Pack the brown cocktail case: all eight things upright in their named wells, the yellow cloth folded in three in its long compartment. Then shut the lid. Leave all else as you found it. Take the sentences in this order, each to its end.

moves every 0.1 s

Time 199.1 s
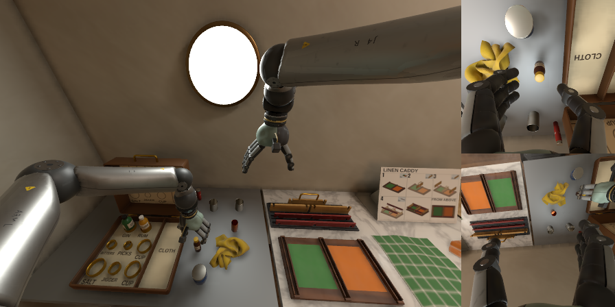C533 R534577351500600500400500507126t500425645i523574647m500574647r477574647e577497288 L464664343501600500402500522065t500542645i523460646m500460647r477460646e404561313 E503533

hold
L500508499t500498500i500502500m500502500r500503500
L499517500500500501500t500495500i500505500m500505500r500505500
L499523500
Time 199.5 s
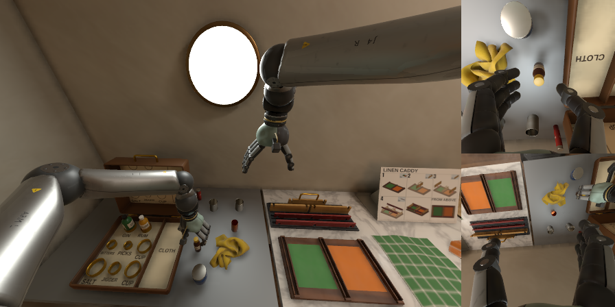C533 R534577351500600500400500507126t500425645i523574647m500574647r477574647e577497288 L464669343500600500402500522060t500540645i523463646m500462647r477463646e405563314 E503533

L500525500t500495500i500505500m500505500r500505500
L500526499t500495500i500505500m500505500r500505500
L500524499t500495500i500505500m500505500r500505500
L500519499t500495500i500505500m500505500r500505500
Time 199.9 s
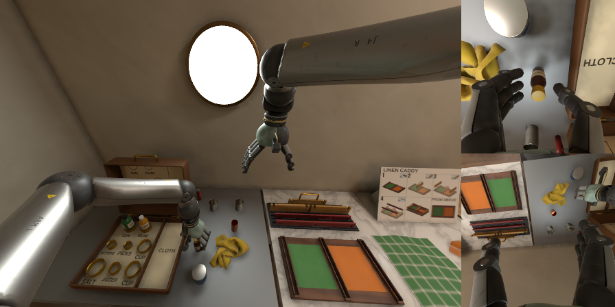C533 R534577351500600500400500507126t500425645i523574647m500574647r477574647e577497288 L464680343500600500402500522049t500535645i523468646m500468647r477468646e407569314 E503533

L501514499t500495500i500505500m500505500r500505500
L500507499t500495500i500505500m500505500r500505500e505502502
Lt500495500i500505500m500505500r500505500
Lt500495500i500505500m500505500r500505500
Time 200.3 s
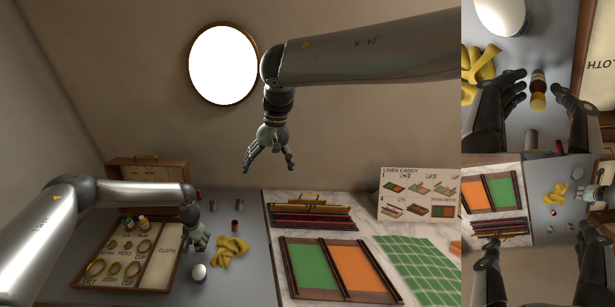C533 R534578351500600500400500507126t500425645i523574647m500574647r477574647e577497288 L464684343500600500402500522038t500530645i523474646m500474647r477474646e408571315 E503533

Lt500495500i500505500m500505500r500505500
Lt500495500i500505500m500505500r500505500
Lt500495500i500505500m500505500r500505500
L501499499t500495500i500505500m500505500r500505500
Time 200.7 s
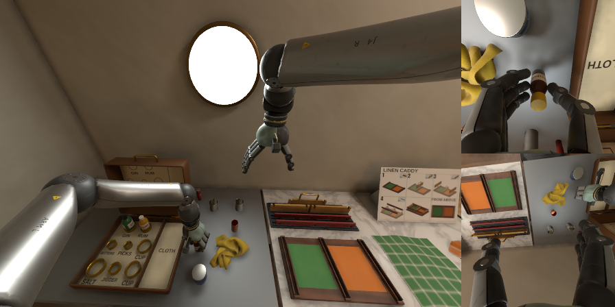C533 R534578351500600500400500507126t500425645i523574647m500574647r477574647e577497288 L464683343500600500402500522028t500524645i523480646m500479647r477479646e408571315 E503533

Lt500495500i500505500m500505500r500505500
Lt500501500i500505500m500500499r500505500
Li500505500m500500499r500505500
Lt500501499i500505500r500505500
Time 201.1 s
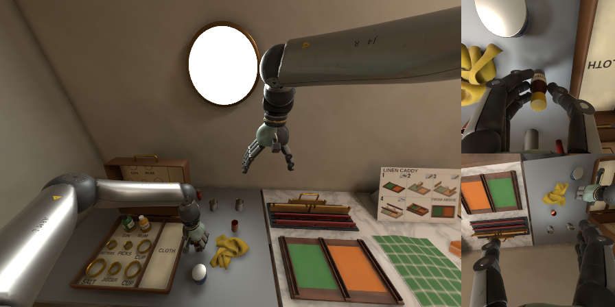C533 R534578351500600500400500507126t500425645i523574647m500574647r477574647e577497288 L464683343500600500402500522029t500525645i523485647m500478647r477485646e408571315 E503533

Li500505500r500505500
Li500505500r500505500
Li500505500r500505500
Li500505500r500505500
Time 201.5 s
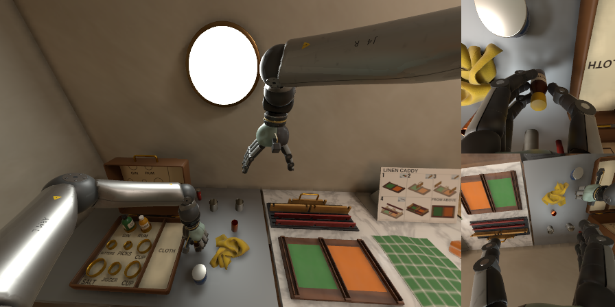C533 R534578351500600500400500507126t500425645i523574647m500574647r477574647e577497288 L464683343500600500402500522029t500525645i523491647m500479647r477491647e408571315 E503533

Li500505500r500505500
Li500501500r500500499
Lt500488496i500505497m500506498r500505497
Lt500476491i500510494m500513496r500510495
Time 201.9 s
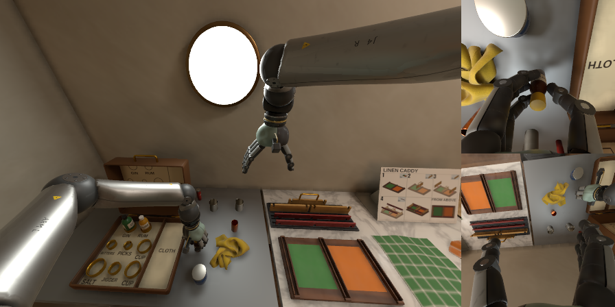C533 R534578351500600500400500507126t500425645i523574647m500574647r477574647e577497288 L464683343500600500402500522025t500522644i523496645m500479646r477495645e408571315 E503533

Lt500470486i500514492m500518494r500514493
Lt500474488i500510495m500521493r500511495
Li500507497m500529489r500506498
Lt500483492i500504500r500504499
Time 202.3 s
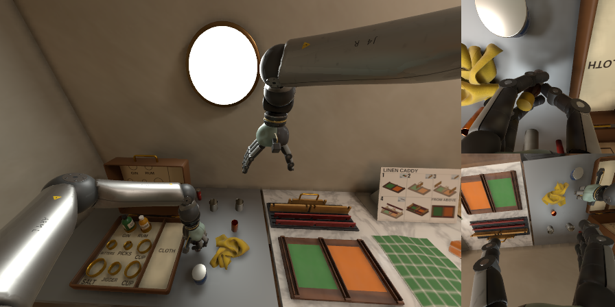C533 R534578351500600500400500507126t500425645i523574647m500574647r477574647e577497288 L464683343500600500402500522023t500512641i523508639m500472648r477507640e408571315 E503533

Lm500533488
Lt500483492r500503499
hold
hold
L498486499i500501499m500534487r500501500
